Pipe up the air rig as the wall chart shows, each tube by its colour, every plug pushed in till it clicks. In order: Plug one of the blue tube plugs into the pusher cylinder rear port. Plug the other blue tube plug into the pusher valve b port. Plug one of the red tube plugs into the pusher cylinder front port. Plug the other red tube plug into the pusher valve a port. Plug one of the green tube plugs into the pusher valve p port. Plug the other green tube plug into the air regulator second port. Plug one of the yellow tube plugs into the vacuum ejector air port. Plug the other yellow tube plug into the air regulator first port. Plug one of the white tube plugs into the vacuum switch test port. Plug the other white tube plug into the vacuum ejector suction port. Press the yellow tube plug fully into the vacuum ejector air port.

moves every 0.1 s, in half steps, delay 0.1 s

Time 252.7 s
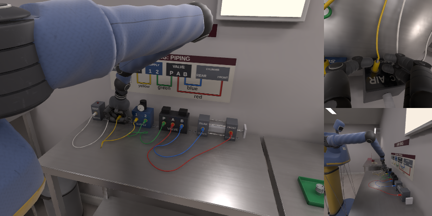C525 R440648525479593530404475510022t500477658i515522660m485522660e525510435

R498498497500502500500
hold
hold
Rt500504500i500496500m500496500
Rm500495500
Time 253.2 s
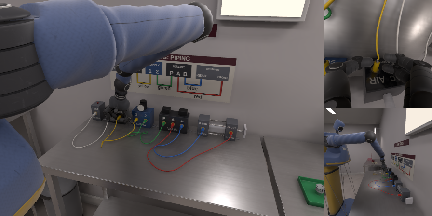C525 R440648525479593531404475511022t500477658i515522660m485521660e525511435

Rt500504500i500495500m500495500
Rt500499500i500495500m500495500
Rt500498500i500495500m500495500
Ri500495500m500495500
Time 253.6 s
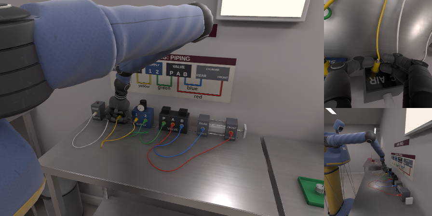C525 R440648525479593531404475510014t500479659i515516660m485515660e525511435

Ri500495500m500495500
Ri500495500m500495500
Ri500495500m500499500
Ri500495500m500501500
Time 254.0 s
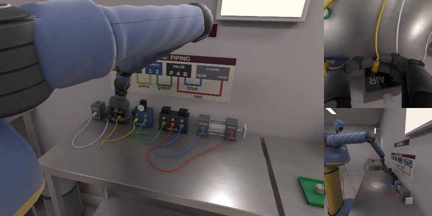C525 R440648525479593531404475510010t500478659i515510660m485511661e525511435

Ri500495500
Ri500495500
Rt500503499i500499499m500499499
Rt500509497i500495497m500494497
Rt500515493i500491494m500489495
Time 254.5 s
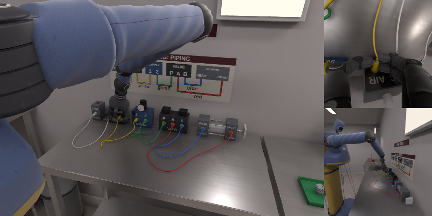C525 R440648525479593530404475511009t500478659i515508661m485512660e525511435

Rt500516492i500488493m500489494
R497496500m500488494
R498496504t500515492i500488494
R499496508
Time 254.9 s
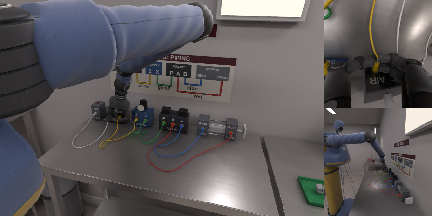C525 R440648525479593530404475511005t500482658i515508660m485510660e525511435

R501496512t500516491i500487493m500487493e494500505
R503496518e492500506
R503496520t500516491e494504505
R504496522e495506504
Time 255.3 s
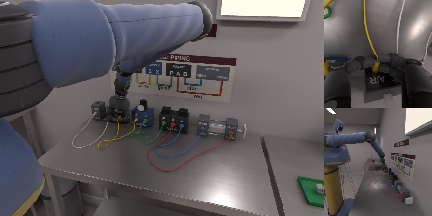C525 R440648525479593530404475511004t500482658i515508660m485510659e524510436

Re495504504
R502496516
R502496509
R500496503
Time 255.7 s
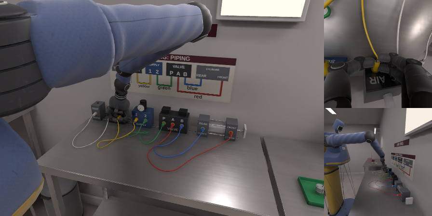C525 R440648525479593531404475511004t500482658i515508660m485510659e524511436

R498496501
R499496498
hold
R497496500
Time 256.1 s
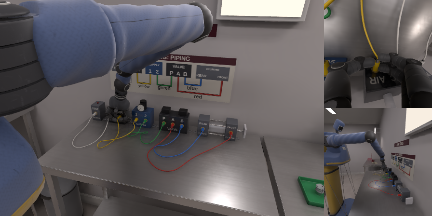C525 R440648525479593531404475511004t500482658i515508660m485510659e525511435

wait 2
Rt500514492i500489494m500489494
Rt500505497i500500498m500499498
Rt500495500i500513500m500511500
Rt500492501i500514500m500514500
Rt500491501i500516500m500515501
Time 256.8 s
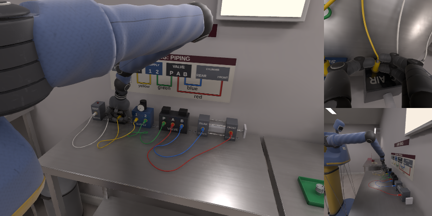C525 R440648525479593531404475511008t500481658i515511660m485513659e525510435

Ri500510501m500508501
Rt500498500i500504500m500503500
hold
hold
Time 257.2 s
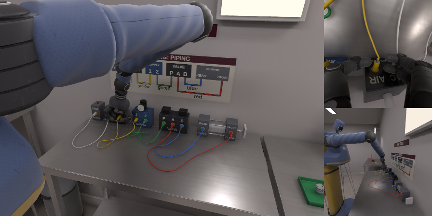C525 R440648525479593531404475510030t500473659i515526660m485525660e525510435

hold
R496490495
R497480492
R494464485e507476492
R491448472e512466489
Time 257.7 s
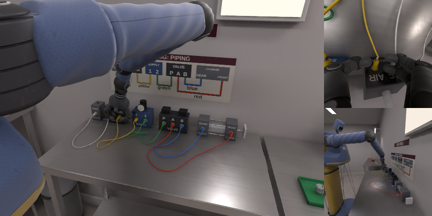C525 R440645524479593531404475510030t500473659i515525660m485525660e526509435

R487436455502498499500e520458480
R481424442506496495500
R479424426513494490500
R475418416518490487500e522444473
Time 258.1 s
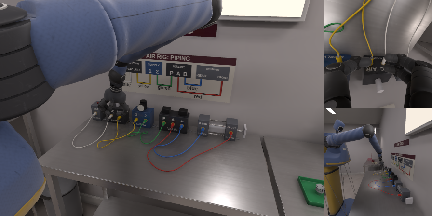C525 R437631514480592534403476508030t500473659i515525660m485525660e530499431

R473426410521488484500e510440480
R471428412522488483500e498440487
R471436412521490482500e488444494
R475440416520492483500
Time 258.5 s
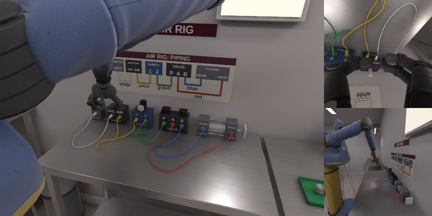C525 R432615495487587548401487496030t500473659i515525660m485525660e532486426

R479450428515492486500
R482458439512494489500
R484466452508498491500e470462510
R487476462505498494500e472468509
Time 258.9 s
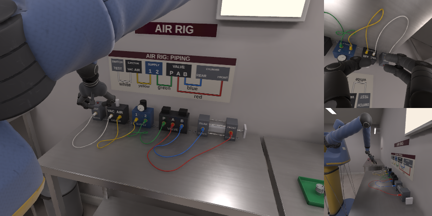C525 R428604480492582557401497490030t500473659i515525660m485525660e527476426

R489484476e485482504
R494490485500500497500e496494501
R497492492
R496496495
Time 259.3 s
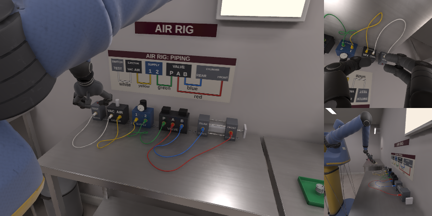C525 R427601476494581559401500490030t500473659i515525660m485525660e522470428

R496496495
hold
hold
hold
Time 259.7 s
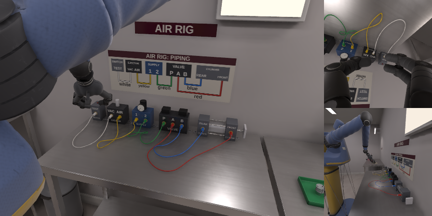C525 R427601475494581558401500490030t500473659i515525660m485525660e522469428

hold
hold
hold
R496498498
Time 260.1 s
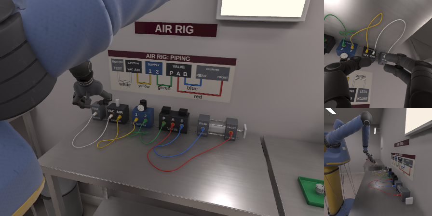C525 R427601475494581558401500490030t500473659i515525660m485525660e522469428

hold
hold
hold
hold
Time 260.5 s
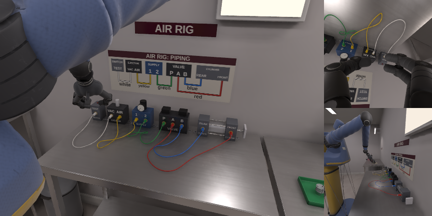C525 R426601475494581558401500490030t500473659i515525660m485525660e522469428

done
